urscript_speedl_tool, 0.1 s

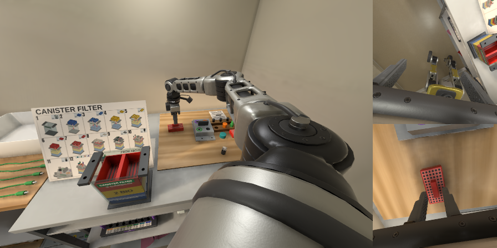R -66 429 587, 0 100 0, 20 0 -98, 30. L -365 88 -42, 0 100 0, 59 0 81, 110. Base. Head -54 38. Camera 506, 0 61 79, 100 0 0

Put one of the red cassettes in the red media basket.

speedl(in_tool([0.002, -0.001, 0.031, 0.00, 0.00, 0.00]), a=5) # right
rq_move(185) # right
speedl(in_tool([0.000, 0.000, 0.000, 0.00, 0.00, 0.00]), a=5) # left
rq_move(0) # left
set_base([0.000, 0.000, 0.00])
set_head([0.00, 0.00])
